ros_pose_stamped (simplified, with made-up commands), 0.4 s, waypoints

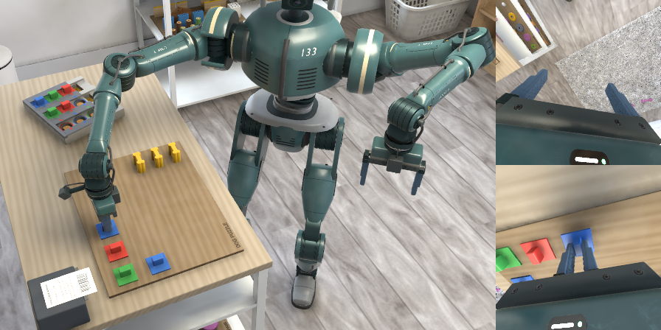R 583 -365 883, 0 0 -100, -76 -65 0, 15. L 441 327 1086, 0 0 -100, 0 100 0, 110. Base. Camera 1539 248 2092, -72 -18 -67, -26 97 2
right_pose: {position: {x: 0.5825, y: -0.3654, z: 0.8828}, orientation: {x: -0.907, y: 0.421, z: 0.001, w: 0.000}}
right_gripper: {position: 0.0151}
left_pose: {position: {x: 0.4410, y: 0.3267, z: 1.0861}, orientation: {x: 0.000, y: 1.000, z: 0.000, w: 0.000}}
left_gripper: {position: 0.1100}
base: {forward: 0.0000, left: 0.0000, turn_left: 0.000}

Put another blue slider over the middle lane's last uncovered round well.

right_pose: {position: {x: 0.5608, y: -0.3774, z: 0.9254}, orientation: {x: -0.911, y: 0.413, z: 0.001, w: 0.000}}
right_gripper: {position: 0.0092}
left_pose: {position: {x: 0.4412, y: 0.3266, z: 1.0861}, orientation: {x: 0.000, y: 1.000, z: 0.000, w: 0.000}}
base: {forward: -0.0001, left: 0.0000, turn_left: 0.000}
